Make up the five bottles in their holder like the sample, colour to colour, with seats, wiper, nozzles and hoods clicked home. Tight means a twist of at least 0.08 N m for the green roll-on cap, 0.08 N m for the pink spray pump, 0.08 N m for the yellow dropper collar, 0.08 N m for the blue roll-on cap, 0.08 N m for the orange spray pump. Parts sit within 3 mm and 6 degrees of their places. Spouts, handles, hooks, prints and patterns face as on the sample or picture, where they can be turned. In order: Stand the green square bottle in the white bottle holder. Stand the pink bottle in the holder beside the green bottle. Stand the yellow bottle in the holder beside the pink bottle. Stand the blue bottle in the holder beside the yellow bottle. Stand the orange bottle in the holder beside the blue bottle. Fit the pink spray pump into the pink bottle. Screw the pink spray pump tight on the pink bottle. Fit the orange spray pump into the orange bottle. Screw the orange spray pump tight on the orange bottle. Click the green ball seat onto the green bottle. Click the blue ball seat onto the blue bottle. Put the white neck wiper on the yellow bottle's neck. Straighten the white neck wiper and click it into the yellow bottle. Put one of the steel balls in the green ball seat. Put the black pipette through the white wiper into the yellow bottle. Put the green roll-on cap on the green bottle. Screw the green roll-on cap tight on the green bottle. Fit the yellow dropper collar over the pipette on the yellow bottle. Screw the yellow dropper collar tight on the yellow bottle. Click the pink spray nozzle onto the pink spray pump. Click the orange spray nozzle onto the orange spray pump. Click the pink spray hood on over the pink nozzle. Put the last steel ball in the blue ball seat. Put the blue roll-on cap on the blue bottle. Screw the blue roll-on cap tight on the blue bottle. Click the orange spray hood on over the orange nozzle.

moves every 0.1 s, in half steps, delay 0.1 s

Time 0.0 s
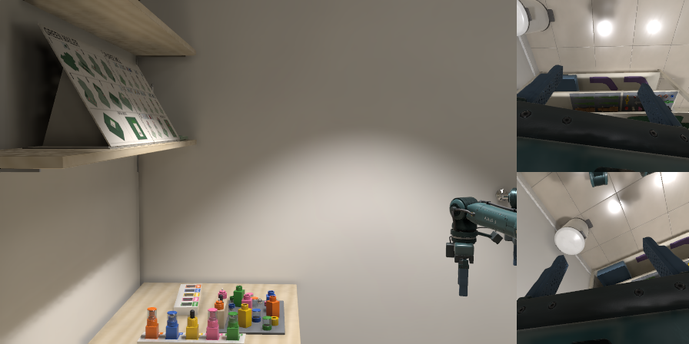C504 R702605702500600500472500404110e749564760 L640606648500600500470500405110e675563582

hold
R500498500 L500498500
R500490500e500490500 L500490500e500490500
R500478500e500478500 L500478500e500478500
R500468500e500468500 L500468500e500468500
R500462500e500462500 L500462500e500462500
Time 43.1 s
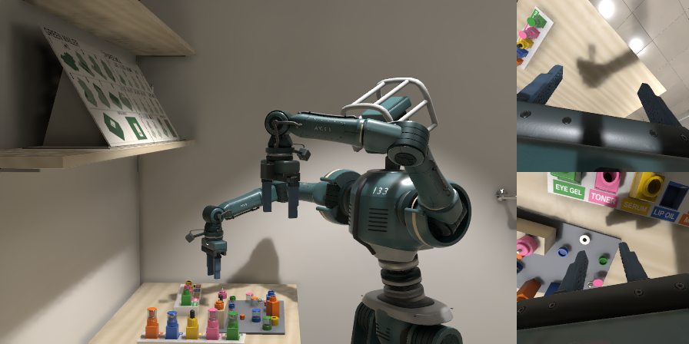C504 R465627767500600500446500584046e527555806 L515550610500600500547500412110e586507590

R582500463498438499500
R582500463501438498500e537512516
R582500465501438498500e534516513
R582502465499438497500
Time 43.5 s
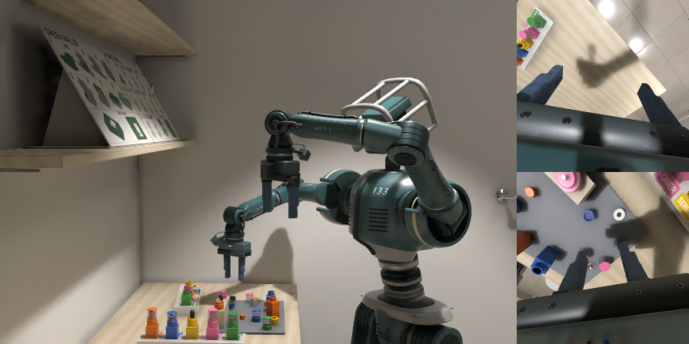C504 R484627759499600500414499551046e536557811 L515550610500600500547500412110e586507590

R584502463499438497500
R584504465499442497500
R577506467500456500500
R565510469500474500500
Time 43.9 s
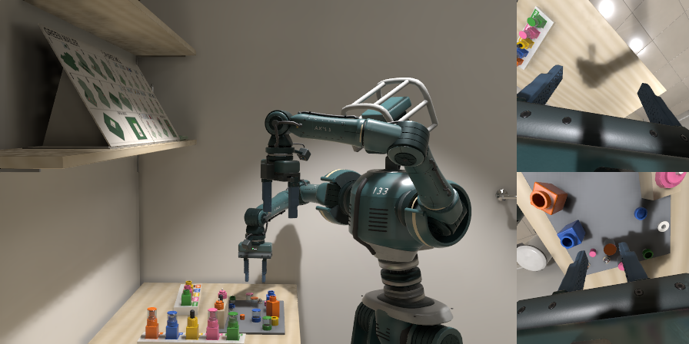C504 R502628752500600500400500506046e543558813 L515550610500600500547500412110e586507590

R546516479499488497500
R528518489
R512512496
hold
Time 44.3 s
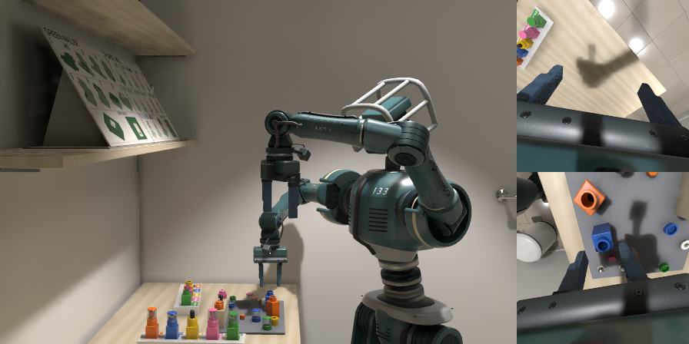C504 R513631747500600500400500494046e543557813 L515550610500600500547500412110e586507590

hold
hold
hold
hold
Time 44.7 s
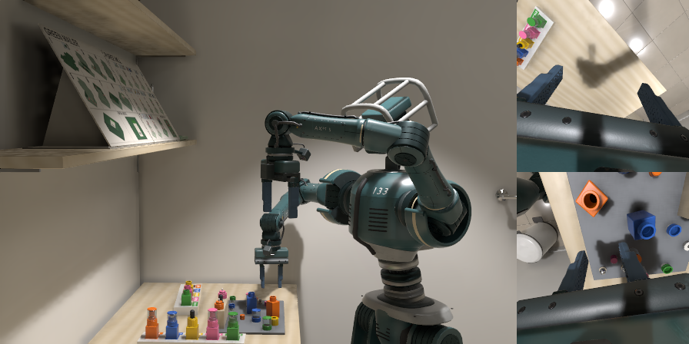C504 R513631747500600500400500494046e543557813 L515550610500600500547500412110e586507590

R475500493
R449500487
R429500484
R421502483499498502500
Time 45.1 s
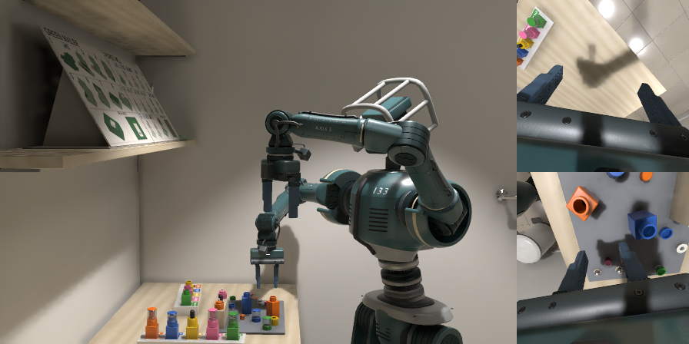C504 R508631746501600500400501494046e538557812 L515550610500600500547500412110e586507590

R431514485
R451530488
R474540495502500501500
R492542499
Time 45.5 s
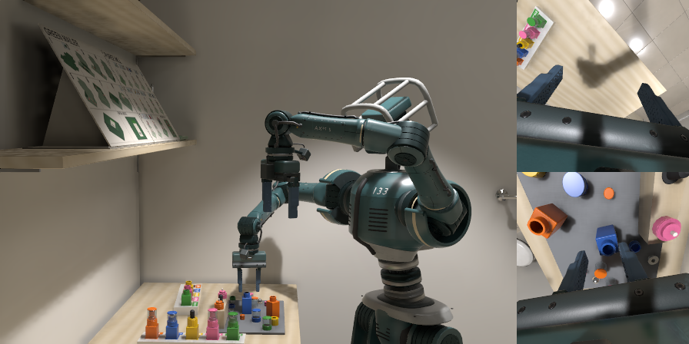C504 R494634742500600500400500493046e527556806 L515550610500600500547500412110e586507590

R500534500
R502522501
R499512502
R500504500
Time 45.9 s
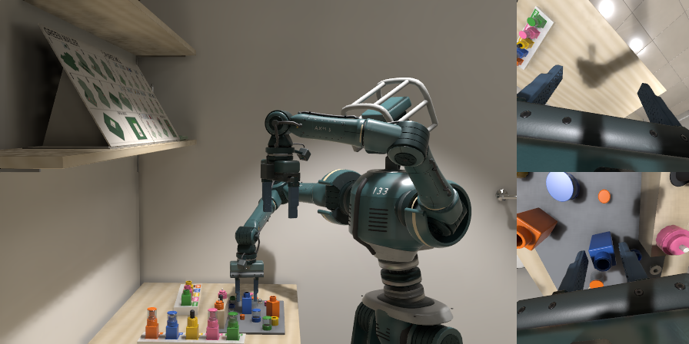C504 R492642742500600500400500493046e523556803 L515550610500600500547500412110e586507590

hold
R502500501500500500480
hold
R500500500
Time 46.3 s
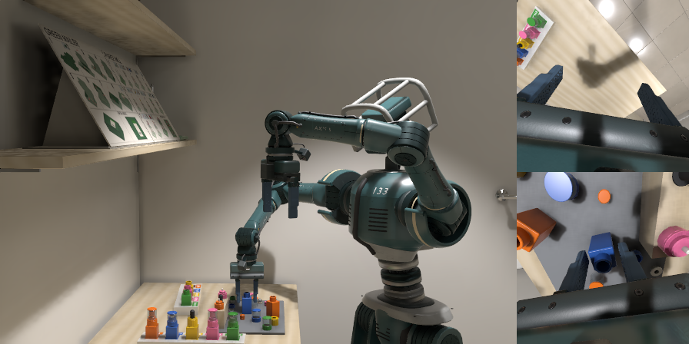C504 R492642742500600500400500493040e523556803 L515550610500600500547500412110e586507590

hold
R500496500
R498474499500500500495
R495448502
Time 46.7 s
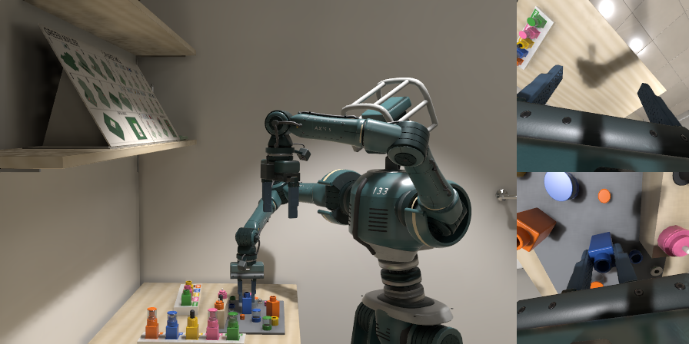C504 R492642742500600500400500493030e523556803 L515550610500600500547500412110e586507590

R487426512
R476418525
R453442544
R434474561
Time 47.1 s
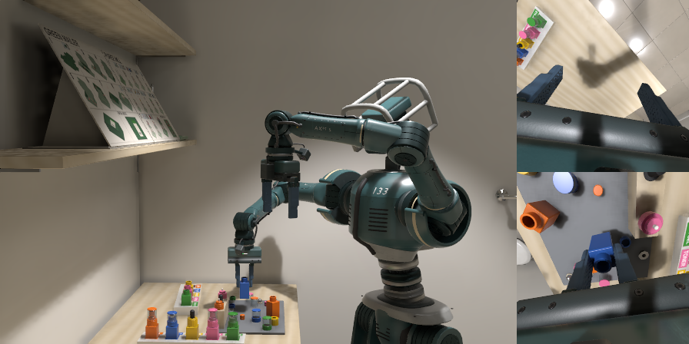C504 R490627745500600500400500493030e529555807 L515550610500600500547500412110e586507590

R426490571
R424494572500502500500
R426496571
R426494571
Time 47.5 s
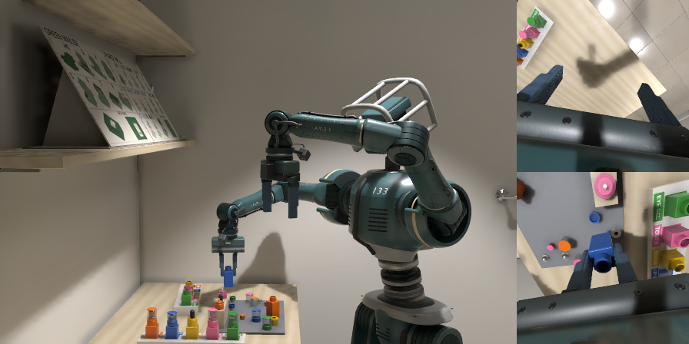C504 R474623759500600500400500494030e530555808 L515550610500600500547500412110e586507590

R426494572502500501500
R426494571
R426494571e464492476
R426496571e458486469 Le500496500
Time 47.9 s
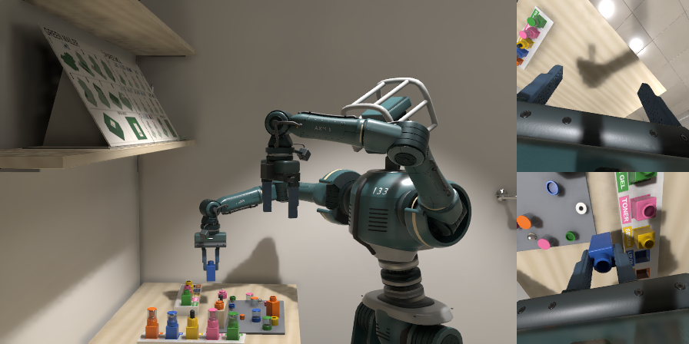C504 R458622774500600500400500494030e526554805 L515550610500600500547500412110e586507590

R427504569
R430512566502502501500
R453538546
R473556526
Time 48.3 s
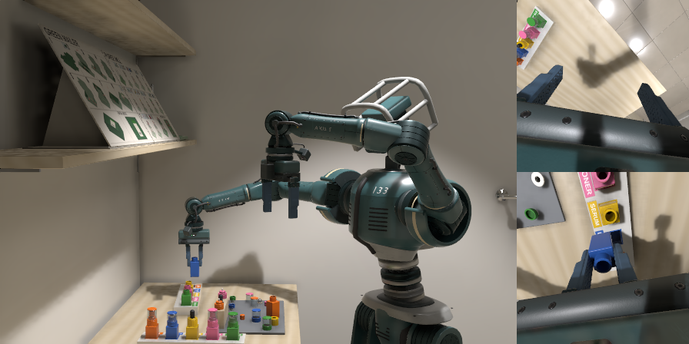C504 R442623789501600499400501494030e515552797 L515550610500600500547500412110e587506589

R489556511
R499542504
R500524500
hold
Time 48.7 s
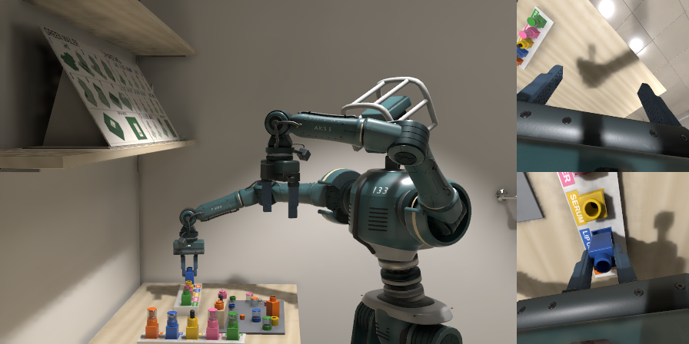C504 R439634793500600500400500495030e510556791 L515550610500600500547500412110e587506590

hold
hold
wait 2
R500504500
R500508500
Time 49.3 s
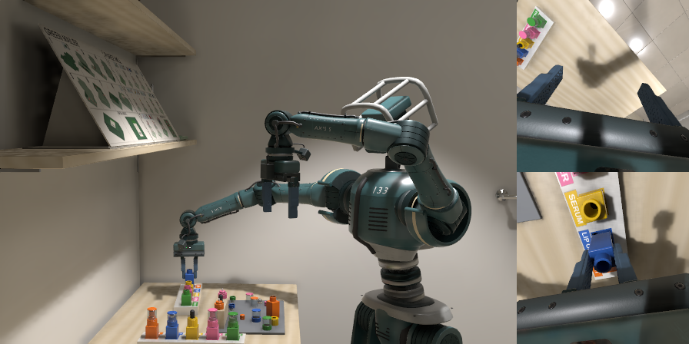C504 R439635793500600500400500495030e510556791 L515550610500600500547500412110e586506590

R500508500
R500508500
R500510500
R500512500
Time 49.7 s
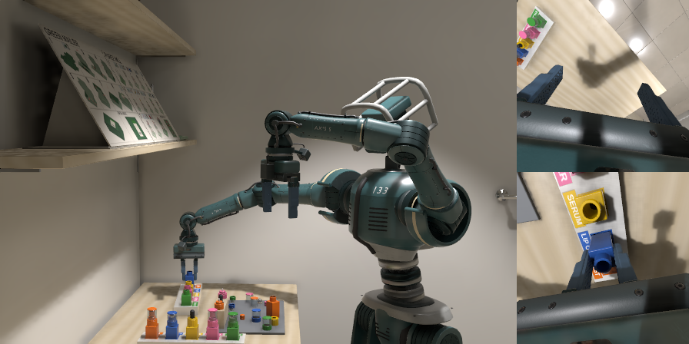C504 R439637793500600500400500495030e509557790 L515550610500600500547500412110e586506590

R500510500
R500510500
R500512500
R500512500
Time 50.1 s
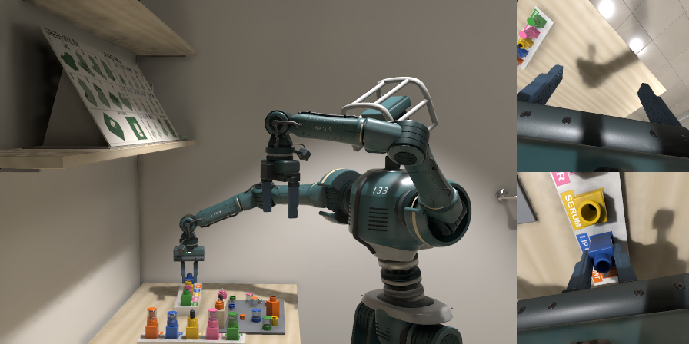C504 R438640793500600500400500495030e509558790 L515550610500600500547500412110e586506590

R500510500
R500510500
R500510500
hold
